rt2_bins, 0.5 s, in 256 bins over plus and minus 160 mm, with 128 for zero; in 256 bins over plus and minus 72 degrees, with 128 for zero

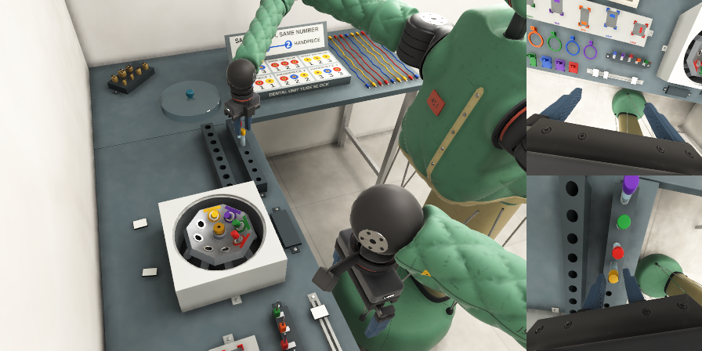R 593 -364 114, 0 0 -100, -92 -39 0, 31. L 608 376 351, 0 0 -100, 0 -100 0, 110. Base. Camera 853 607 947, -23 -65 -73, -95 31 2

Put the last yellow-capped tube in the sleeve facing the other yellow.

0 129 130 127 128 128 128 223 128 128 128 128 128 128 0 128 128 128
